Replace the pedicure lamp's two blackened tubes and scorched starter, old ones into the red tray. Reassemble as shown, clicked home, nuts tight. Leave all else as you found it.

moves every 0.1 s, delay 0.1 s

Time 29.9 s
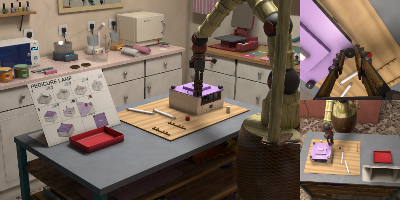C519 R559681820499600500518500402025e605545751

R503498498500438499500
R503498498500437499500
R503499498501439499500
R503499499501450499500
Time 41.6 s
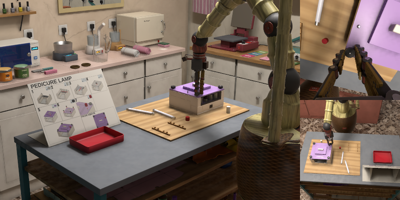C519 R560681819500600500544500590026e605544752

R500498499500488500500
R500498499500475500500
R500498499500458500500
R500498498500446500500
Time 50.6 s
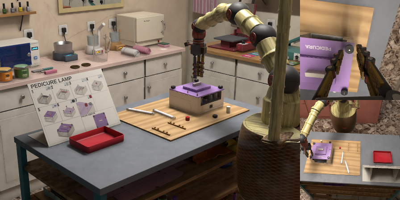C519 R565676885500600500561500579035e603576791

hold
R499499498
R499501497
R499505497
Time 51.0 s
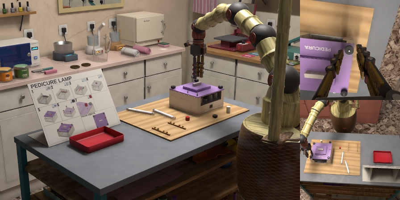C519 R565677885500600500561500579035e602576791

R500509497
R500510498
R500509498
hold
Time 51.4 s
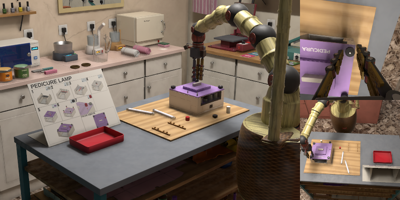C519 R564681885500600500561500579035e602577791

R501500498
hold
R501498498500500500483
hold
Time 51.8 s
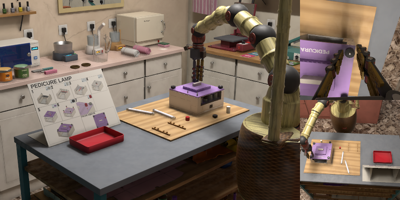C519 R565682884500600500561500579035e602578791

hold
hold
hold
hold
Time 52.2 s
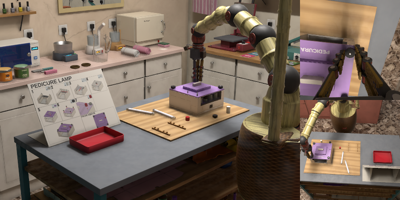C519 R564682884500600499561501579026e602578792

hold
hold
R500498499501500500504
hold
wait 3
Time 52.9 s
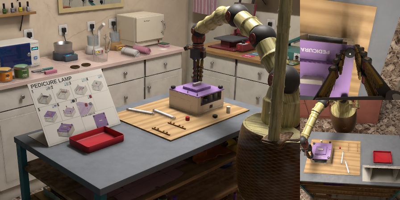C519 R564682884500600500561500579025e602578792

hold
R500498499501488500500
R500498499501474500500
R500498498501457499500
R500498498501446499500
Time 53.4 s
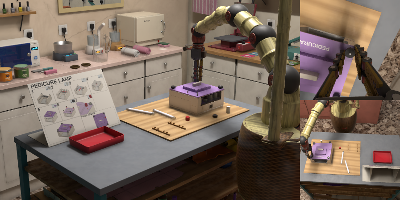C519 R565682885500600500541500591025e602578792

R500498498501440499500
R500498498501439500500
R500498498500438500500
R500498497500438500500
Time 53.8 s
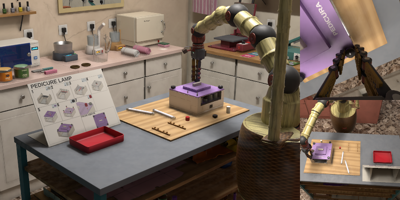C519 R565682885500600500460500592025e602578791

R500498497500438500500
R500498497500439499500
R500498496500439499500
R501498496500438499500
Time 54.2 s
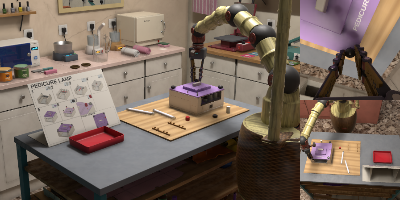C519 R564682885500600500404500529025e602578791

R501498496500438499500
R501498496500438499500
R501498496500438499500
R502498496500438498500
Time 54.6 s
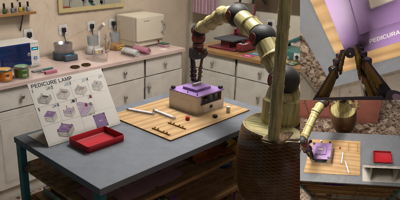C519 R564682885499600501416499445025e602577791

R502498496500439498500
R502498496500439498500
R502498497500438498500
R502498497500438498500
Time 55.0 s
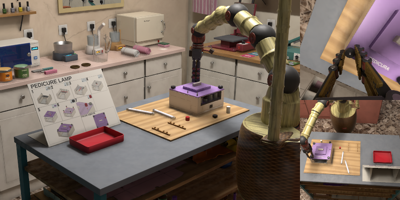C519 R564682885499600500487500401025e602577791

R503498497500438499500
R503498497501439499500
R503498498501439499500
R502498498501440499500
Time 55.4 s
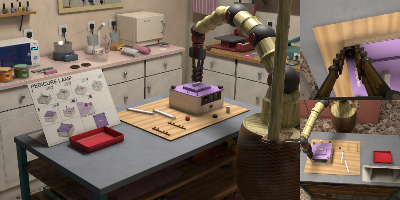C519 R564682885500600500567500426025e602578791

R502498498500450499500
R502498498500464499510
R502498499501480499500
hold
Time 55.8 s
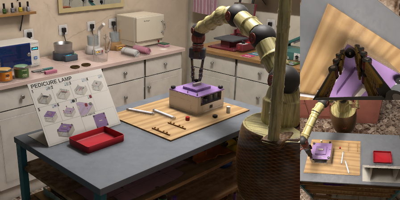C519 R564682884500600500598500482025e602578791

hold
hold
R500498498
R500498498500500500500
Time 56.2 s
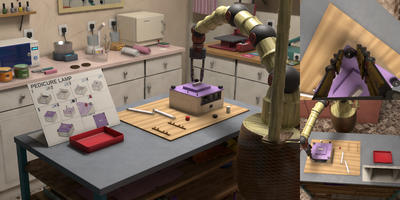C519 R565682885500600500599500483035e602578791

hold
hold
R500497498500512500500
R500497498500526500500
R500498498500542500500
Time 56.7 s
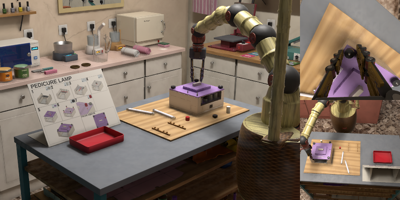C519 R565682885500600500598500478035e602578791

R500498498500554501500
R500498498500560501500
R501497498500562501500
R501498498500562500500
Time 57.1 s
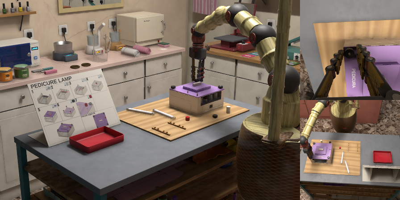C519 R564682884500600500552500415035e602578791

R500498499500562500500
R500498498500561500500
R500498498500561501500
R500498498500561501500
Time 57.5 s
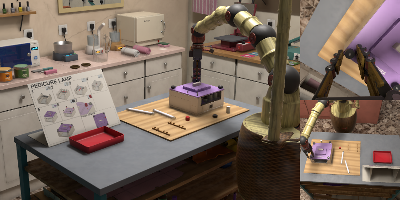C519 R564682884500600500469500405035e602578791

R501498498500562501500
R501498498500562501500
R500498499500562501500
R500498499499561501500
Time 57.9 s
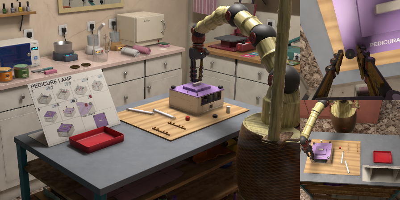C519 R565682884500600500412500453035e602578791

R500498498499561501500
R501498498500562500500
R500497498500562500500
R500497498500561500500
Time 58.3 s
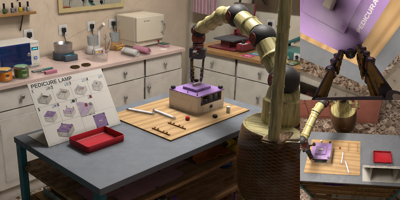C519 R565682885500600500412500547035e602578791

R500498498500561501500
R500498498500562501500
R501498498500562501500
R500497499500561500500
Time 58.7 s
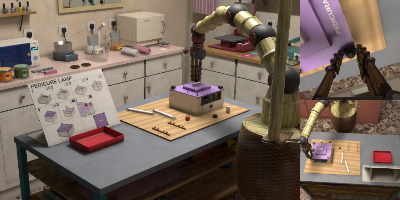C519 R564682884500600500478500598035e602578791

R500498498500559500500
R500498498500550500500
R501498498500537500483
R501498499501520500500
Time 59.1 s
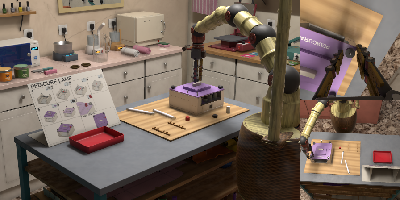C519 R564682884500600500546500589035e602578791

hold
R500498498
hold
hold
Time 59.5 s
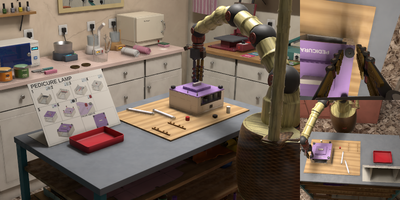C519 R565682885500600500561499579030e602578791

R500498498500500500500
hold
R500498498500498500500
R500498498500488500500
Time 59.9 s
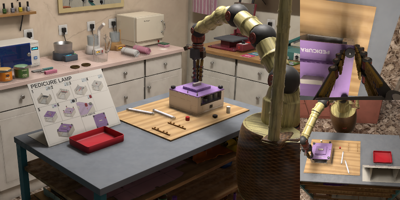C519 R564682884500600500561500579025e602578791

R500498498500475500504
R500498498500459500500
R500498498500446500500
R500498498500440500500
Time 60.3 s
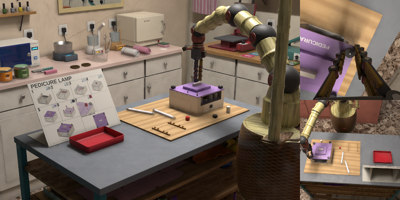C519 R564682885500600500532500595025e602578791

R500498498500438499500
R500498497500438499500
R500498497500438499500
R500498497500439500500
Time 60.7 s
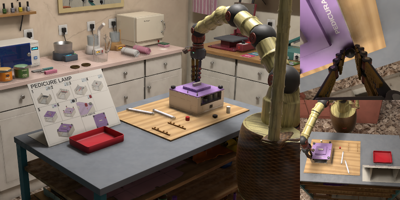C519 R564682885500600500450500586025e602578791

R500498497500439500500
R501498496500438499500
R501498496500438499500
R501498496500438499500
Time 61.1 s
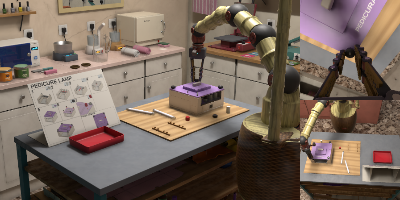C519 R564682885500600501400500507025e602577791

R501498496499439499500
R501498496500438499500
R502498496500438498500
R502498496500438498500
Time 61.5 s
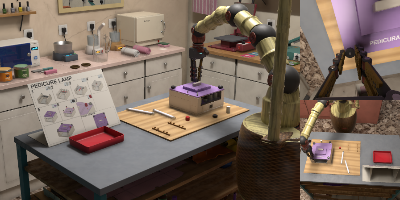C519 R564682885499600500423499437025e602577791

R502498496500439498500
R502498497500439499500
R502498497501438499500
R502498497501438499500
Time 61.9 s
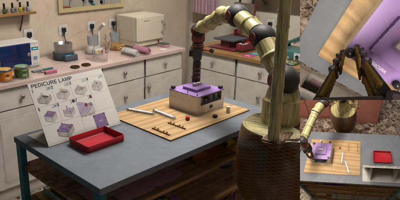C519 R564682885499600499509499400025e602578791

R502498497501438498500
R502498498501439498500
R502498498501440499500
R502498498500450499500
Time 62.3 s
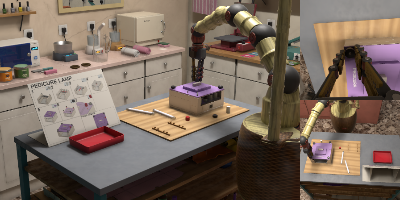C519 R564682884500600500575500434025e602578791

R502498498500463499510
R502498498500480499500
hold
hold
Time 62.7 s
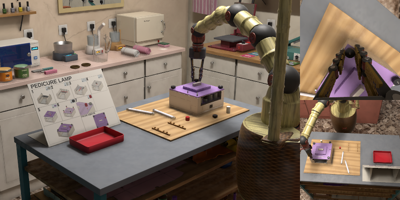C519 R564682884500600500599500483026e602578791

hold
hold
hold
hold
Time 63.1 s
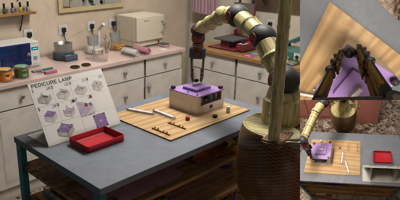C519 R565682884501600500599499483035e602578791

hold
hold
hold
R500497498
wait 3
R500498498500512501500
R500498498500526501500
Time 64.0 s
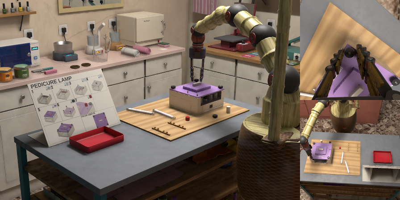C519 R564682884501600500598499482035e602578791

R501498498500542500500
R501498498500554500500
R500498499500560500500
R500498499500561501500
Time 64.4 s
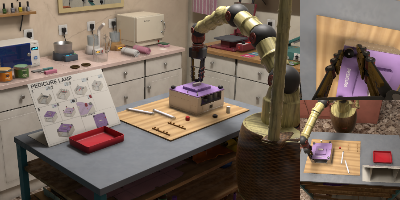C519 R564682884500600500569500428035e602578791

R500498498500561501500
R501498498500562500500
R500498498500562500500
R500498498500562500500
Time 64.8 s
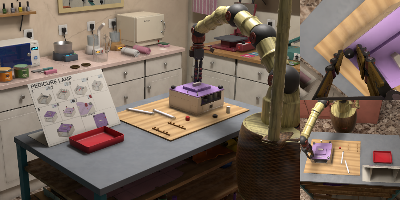C519 R564682884500600500501500400035e602578791

R500498498500561501500
R500497498500561501500
R501498498500562501500
R501498498500562500500
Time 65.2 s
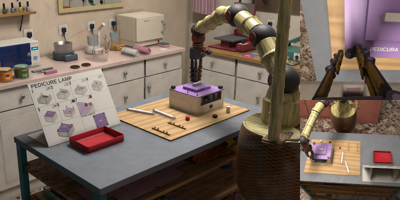C519 R564682884500600500418500443035e602577791

R501498499500561500500
R500498499500561501500
R500498498500562501500
R500498498500562501500
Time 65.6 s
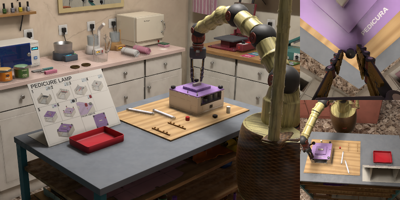C519 R564682884500600500401500515035e602578791

R500498498500561501500
R500498498500561501500
R500498498500562501500
R500498498500562501500
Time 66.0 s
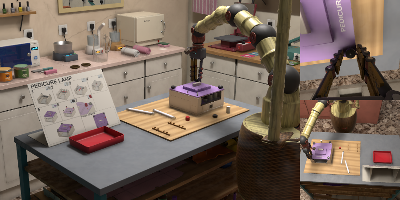C519 R564682884500600500457500591035e602578791

R500498498500561500500
R501498498499559500500
R500498498500550501500
R501498499500537501483
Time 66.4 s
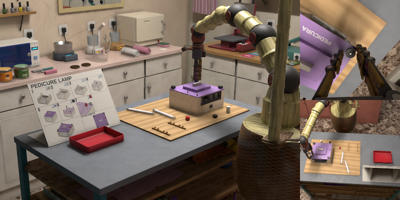C519 R564682884500600500539500592035e602578791

R500497498500520500500
hold
hold
hold
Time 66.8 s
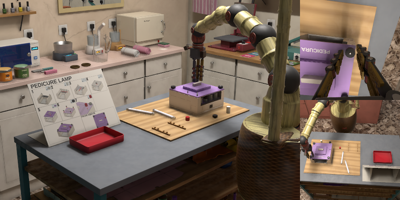C519 R564682884500600500561500579035e602578791

hold
hold
hold
R500498497500498500500
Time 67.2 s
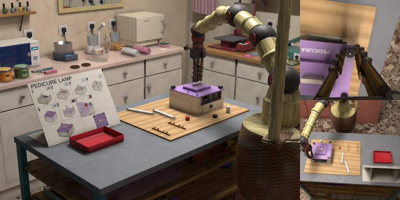C519 R564682885500600500561500579026e602578791

R500498498500488500500
R500498498501475500500
R500498497501458500500
R500498497500446500500
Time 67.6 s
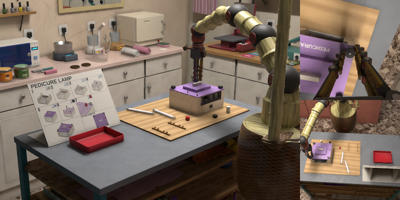C519 R564682885500600500541500591025e602578791

R500498497500440499500
R500498497500438499500
R500498497500438499500
R500498497500438500500
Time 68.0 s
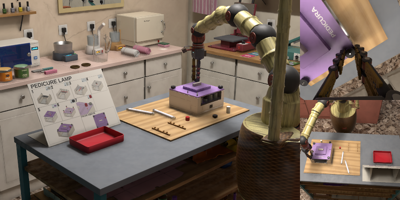C519 R564682885500600500460500592025e602578791

R500498496500438500500
R500498496500438500500
R500498496500438499500
R501498496500438499500
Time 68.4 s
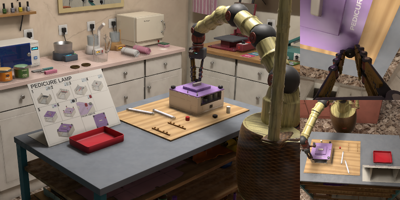C519 R564682885500600501408500539025e602577791

R501498496500437499500
R501498496499437499500
R501498496499438498500
R501498496500438498500
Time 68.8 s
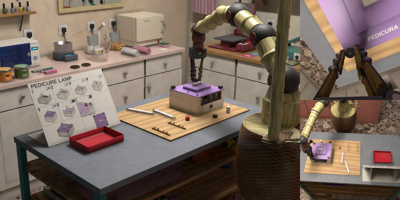C519 R564682885499600501411499455025e602577791

R502498496500438498500
R502498496500438499500
R502498496500438499500
R502498496501438499500
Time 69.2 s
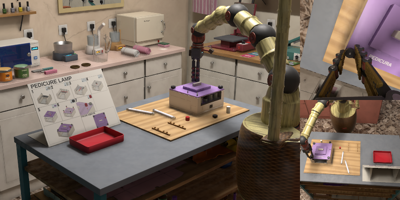C519 R564682885499600500487499401025e602578791

R502498497501438499500
R502498497501438499500
R502498497501438499500
R502498497501440499500
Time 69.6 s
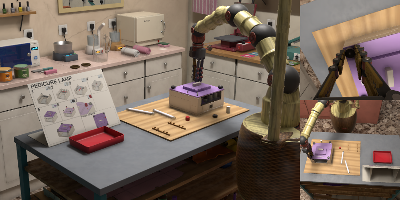C519 R564682885499600500559500419025e602578791

R502498498501450499500
R502498498500463499510
R501498498500479499500
hold
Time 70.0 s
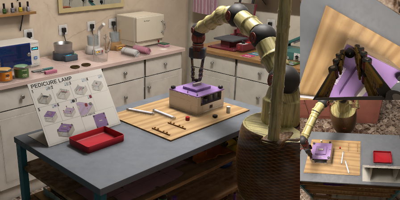C519 R564682884500600500597500476025e602578791

R501498498
hold
hold
hold
